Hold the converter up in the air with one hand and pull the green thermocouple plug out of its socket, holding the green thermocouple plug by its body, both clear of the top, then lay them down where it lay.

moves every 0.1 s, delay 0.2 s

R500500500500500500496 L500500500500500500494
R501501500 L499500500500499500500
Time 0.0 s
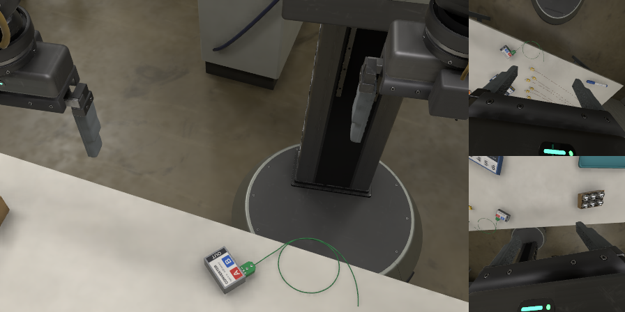C553 R446615340500600500402500517110e434534401 L544604332500600500598500483110e600513369

R502502501499499500493 L498501500500497501488
R504504502498498499500 L496503501499494502500
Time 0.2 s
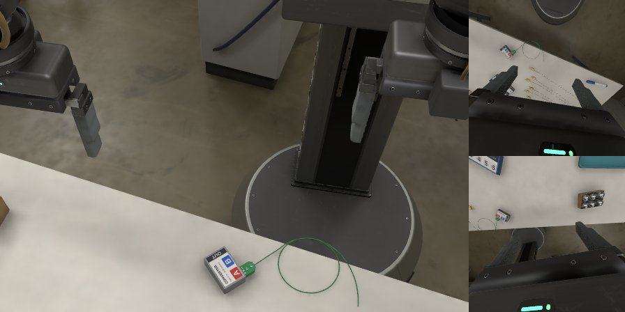C553 R446615340500600500402500517106e434534401 L544604332500600500598500483105e600513369

R506506503497497498497 L494505501499491502495
R509509503496496497500 L492507502498487503500
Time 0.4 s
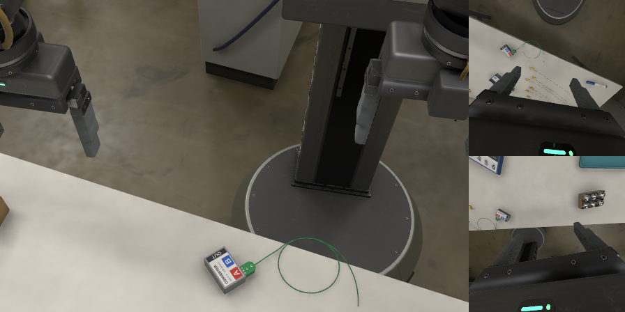C553 R446615340500600499401500517102e433535401 L544605332499600500599501485098e600514369

R512511504495494497496 L489509501498483504494
R513513504494493497500 L488510502498480505500
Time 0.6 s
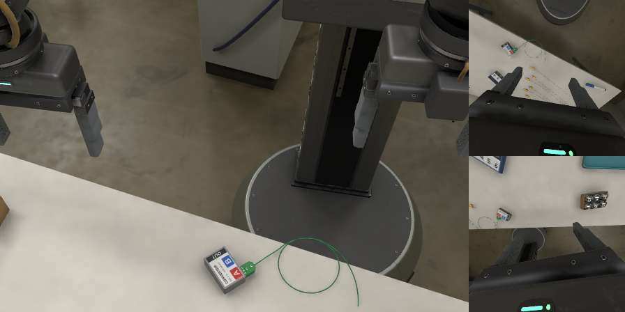C553 R448617341501600497401502515099e432536402 L543606332498600499600502491093e601514368

R514514505494493497496 L487511501498479505494
R514514504494494496500 L487511501498480506500
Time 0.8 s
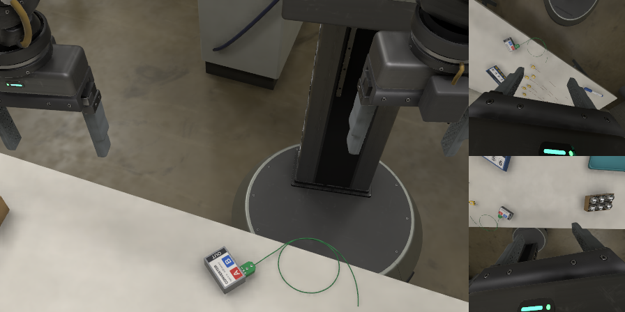C553 R450619342503600494401504510095e430537404 L540607333495600497600505503087e601515367

R514514504494494496496 L487511501499480506494
R514514504494493497500 L487511502499480506500
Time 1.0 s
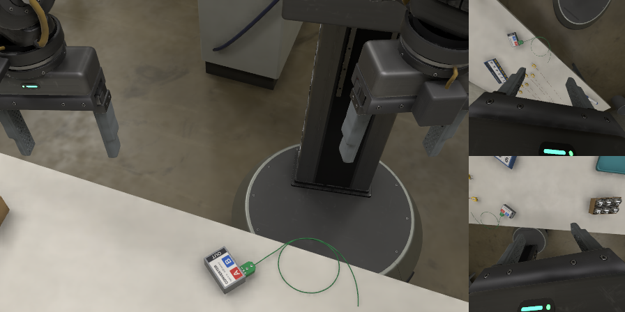C553 R452622343506599490400506506091e427539406 L538610333493600495598508518081e601516365

R514514504493493497496 L488511501499479506495
R514514504493493497500 L487511501500480507500
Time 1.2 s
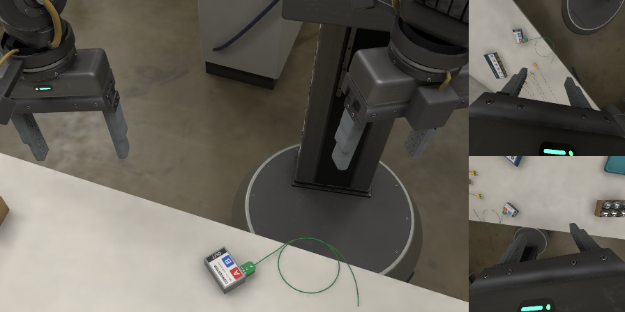C553 R455625343509599486400509501087e425542408 L535612333489599493595512530075e600518363

R514514504493494497497 L487511501500480507494
R514514503493494497500 L487511501500480507500
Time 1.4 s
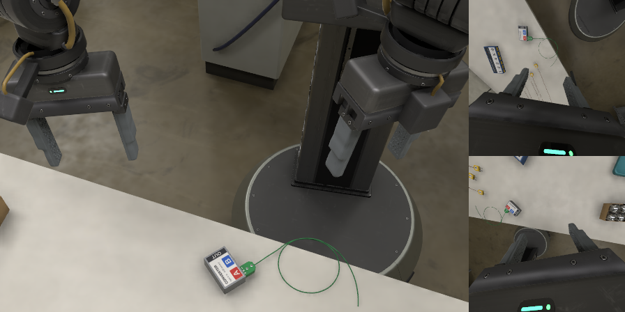C553 R458627344511598482401511496083e422544410 L533614333486599491589516543070e600519361

R514514503493494497496 L488512501501480507494
R513514503493493498500 L487512500501480507500
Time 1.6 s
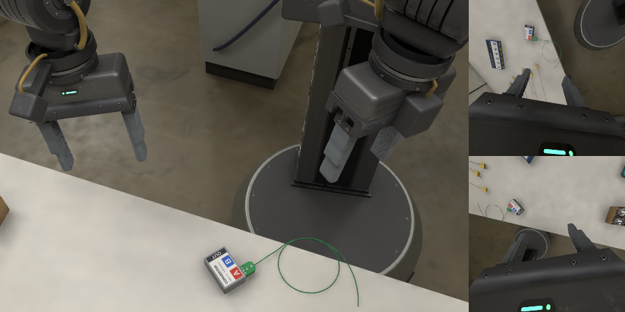C553 R461631345514596477401512491080e419548412 L530617333483598488579521557064e599522358

R513514503493493498496 L488511500501480507494
R514514502493494498500 L487511500501480508500
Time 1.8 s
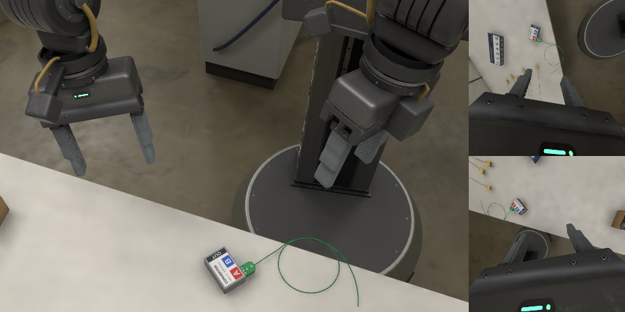C553 R463633345516595474402513487076e419550412 L528618334480597487573523565058e599523357

R514514502493494498496 L488511500502480508494e495508493
R514514502493494498500 L488512500502481508500
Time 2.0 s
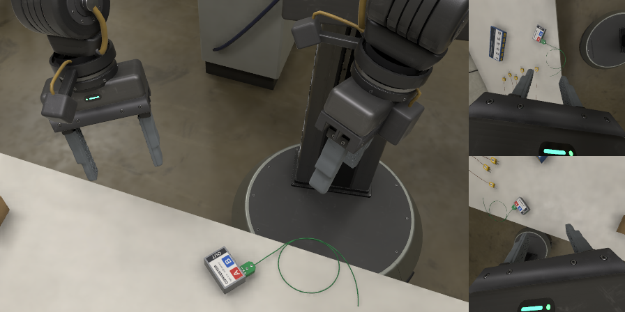C553 R466636346519593470403514481072e416553413 L525621334477596485559527576052e598526354

R514514501493494498496 L488511500502481508495
R513515501493494498500 L488511500503481509500
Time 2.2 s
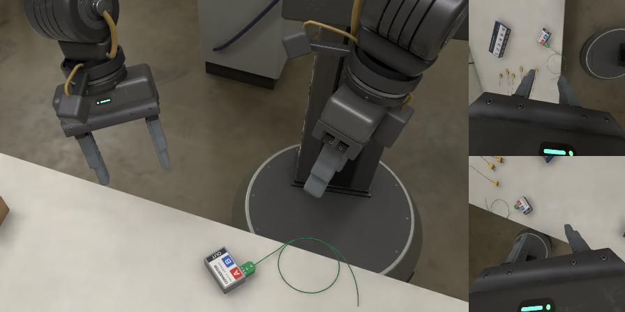C553 R469639346521592466404514476068e415556413 L522623333474595483547528584046e596527353

R513515501492494499497 L488511499503481509494
R513515500492494499500 L488512498503481509500
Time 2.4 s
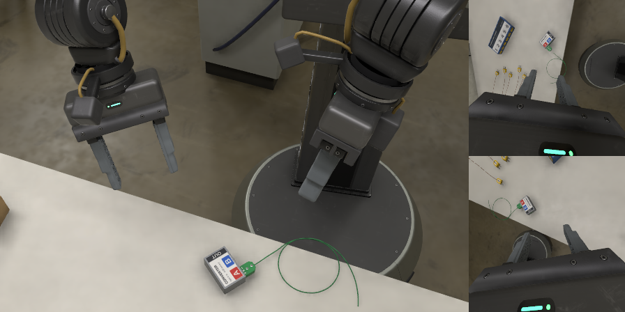C553 R471642346524590463405514472064e414558413 L520625334471594481534529589041e595529351

R514514500492494499496e494520499 L488512498503481509494
R513514499492494499500e495516499 L488512499504481509500
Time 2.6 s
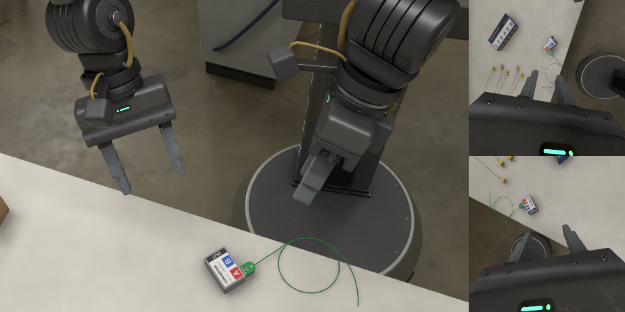C553 R473644346525588460406513468061e414560413 L518627333469593480524529593035e595531350

R513515498492494499500e497511497 L488512499504481509500
R513515497492495499500e500508493 L489512498504482510500
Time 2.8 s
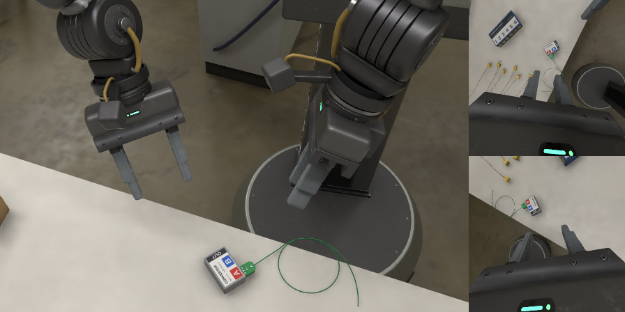C553 R476647346528586457407512464057e413563413 L516630333466591478510527596029e594533349

R513515497492495499500e500507493 L490512497505482510500
R512514496492495499500e501507492 L490512497505482510500
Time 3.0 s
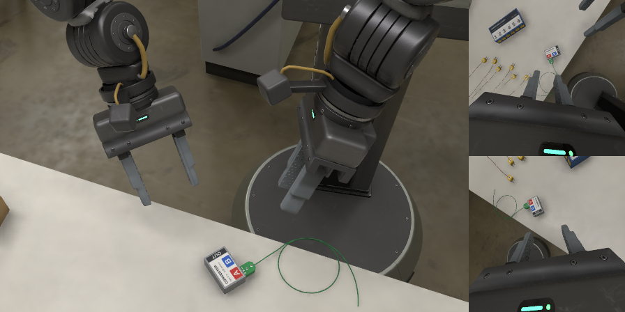C553 R478650346530583454409510460057e412566412 L513632333464590476497525597029e592536347

R512514495492494499500e501508491 L489512497505482510500
R511514495492495499500e501509490 L490511497505483510500
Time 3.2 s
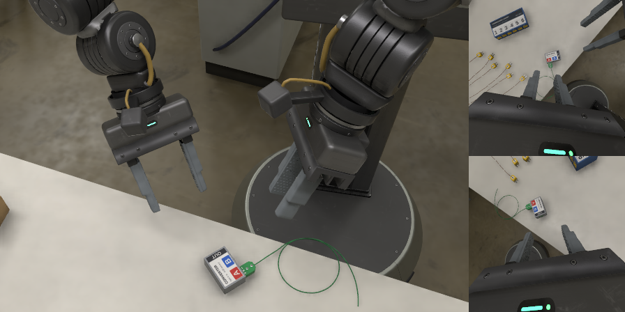C553 R481654345532580449411508455057e412567410 L511635332460588474480519596029e591541344

R510513494492495500500e502510489 L491511497506484510500
R509512493493496500500e502510489 L492510496505485509500
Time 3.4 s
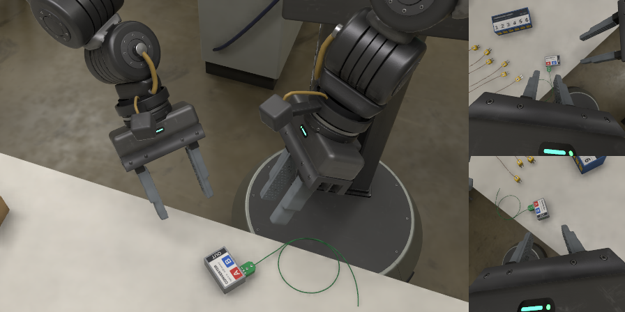C553 R483656344534578447412506452057e413568408 L509637331458586472471516594029e590542344

R508510493494496500500e501510491 L493509497504488508500
R506508494495497499500e502509492 L494507497503490506500
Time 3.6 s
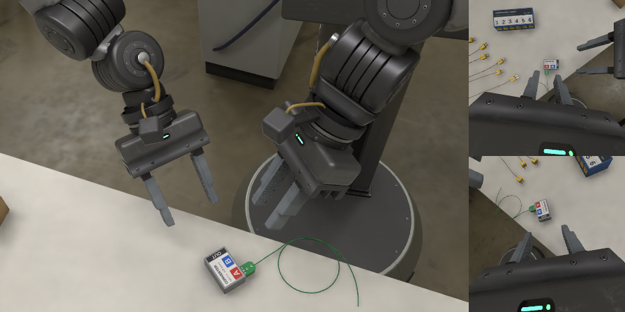C553 R485658343536575445414504450057e413570406 L508639331455585471460510591029e590545342

R505506496496497500500e502507493 L496506498503492505500
R503504497497498500500e502502494 L497504499502494504500
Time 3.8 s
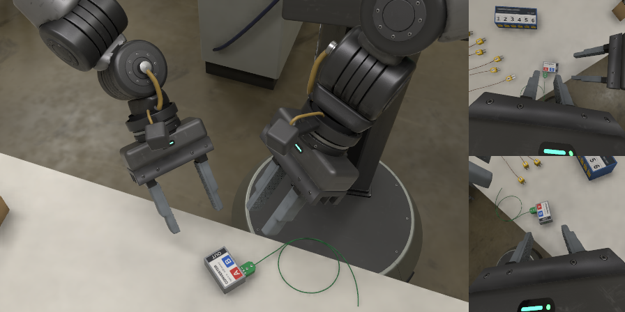C553 R486660341537573443415502447057e413572404 L506640330454583470452505588029e589548341

R503502497498499500500e503501494 L498503499502496503500
Re502499496
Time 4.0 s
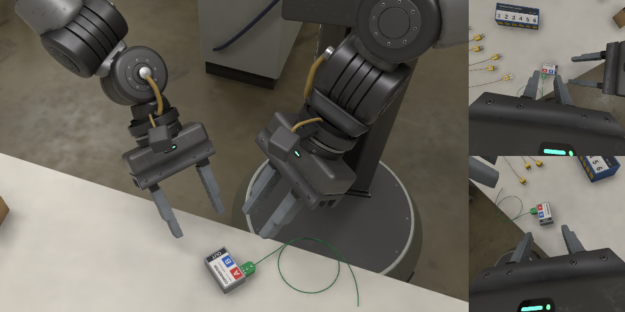C553 R487661340538571441416500446057e414573402 L505642330452582469447502585029e589550340

hold
R500500500
